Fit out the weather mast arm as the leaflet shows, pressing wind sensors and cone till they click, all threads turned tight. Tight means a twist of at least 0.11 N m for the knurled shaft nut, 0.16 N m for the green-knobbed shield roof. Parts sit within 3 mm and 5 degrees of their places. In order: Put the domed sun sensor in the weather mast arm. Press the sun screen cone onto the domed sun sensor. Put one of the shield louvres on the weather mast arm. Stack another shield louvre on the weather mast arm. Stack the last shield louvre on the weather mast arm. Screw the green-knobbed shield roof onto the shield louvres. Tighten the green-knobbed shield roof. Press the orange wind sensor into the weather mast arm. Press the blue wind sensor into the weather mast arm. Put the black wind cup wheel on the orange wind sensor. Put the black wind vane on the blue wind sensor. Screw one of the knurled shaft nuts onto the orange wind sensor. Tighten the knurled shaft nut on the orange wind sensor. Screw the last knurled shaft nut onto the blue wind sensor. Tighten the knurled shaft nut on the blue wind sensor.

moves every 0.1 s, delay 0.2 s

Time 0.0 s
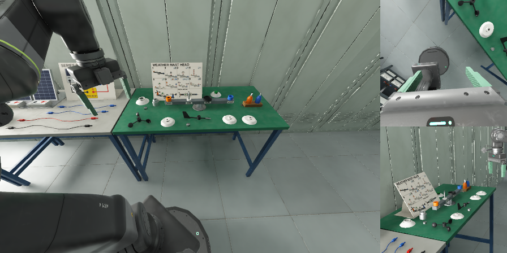C543 R436561337500600500561500579110e460510248 E447543

hold
B501498497
B504493489
B508487479
B512480468
B516473458
B519467448
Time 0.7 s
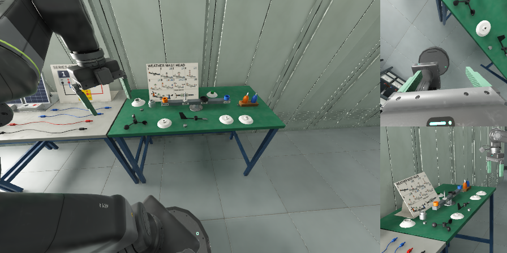C543 R441556345500600501563500577110e462506254 E447543

B521462440
B523457433
B525453427
B526451423
B526449421
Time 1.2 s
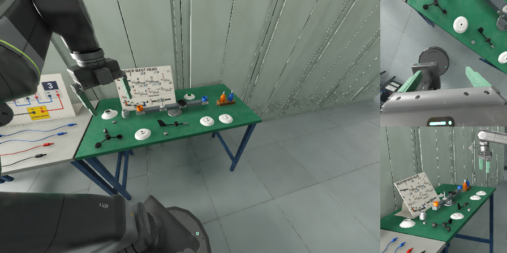C543 R441559348500600500565500576110e460508257 E447543

B527448419
B527448419
R500500500 B527450421
B525452425
B524455430
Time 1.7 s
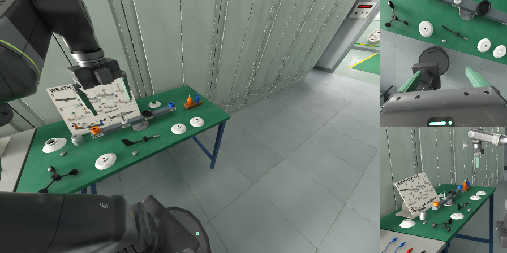C544 R449563351500600500567500574110e465512257 E447543

B522459436
B520465444
B517470452
B514476462
B510483472
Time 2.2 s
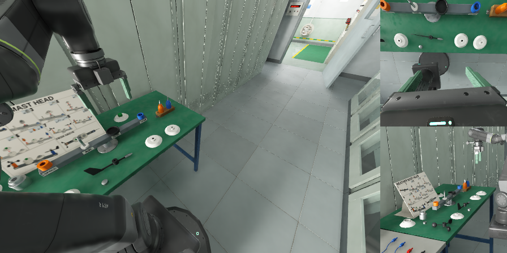C544 R446558347500600500564500577110e465507256 E447543

B506490483
hold
hold
hold
hold
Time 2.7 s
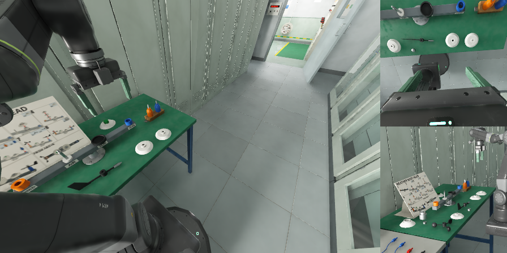C543 R437560342500600500560500580110e461509253 E447543

hold
R495499498500500500470
R490499496
R480503492
R471508488
R461513484
